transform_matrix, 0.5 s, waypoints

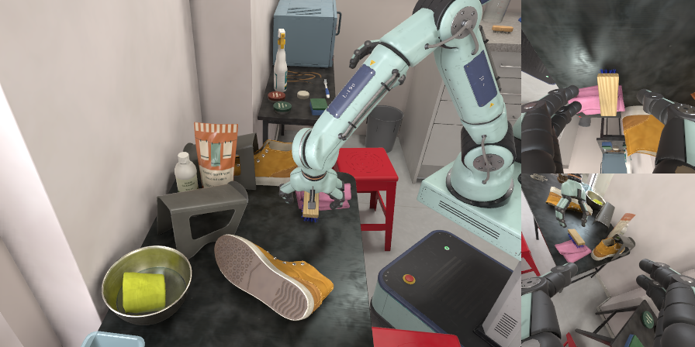R 450 234 306, 18 84 -52, 88 10 46, 104, tips 0 -64 177, 15 62 178, -15 62 178. L 305 595 84, 32 -35 -88, 68 74 -5, 98, tips 0 61 176, 15 -59 178, -15 -59 178. Camera -258 1203 771, 64 -49 -59, -61 -79 0
right matrix: -0.433 0.884 0.176 0.450 0.540 0.098 0.836 0.234 0.722 0.457 -0.520 0.306; gripper: 0.104; thumb: 0.000 -0.064 0.177; index: 0.015 0.062 0.178; middle: -0.015 0.062 0.178
left matrix: -0.666 0.676 0.315 0.305 0.582 0.735 -0.348 0.595 -0.467 -0.049 -0.883 0.084; gripper: 0.098; thumb: 0.000 0.061 0.176; index: 0.015 -0.059 0.178; middle: -0.015 -0.059 0.178

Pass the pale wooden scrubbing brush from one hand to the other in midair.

right matrix: -0.434 0.884 0.174 0.450 0.539 0.100 0.837 0.234 0.722 0.457 -0.520 0.306
left matrix: -0.640 0.676 0.366 0.291 0.557 0.736 -0.385 0.594 -0.529 -0.042 -0.848 0.084; middle: -0.015 -0.060 0.178
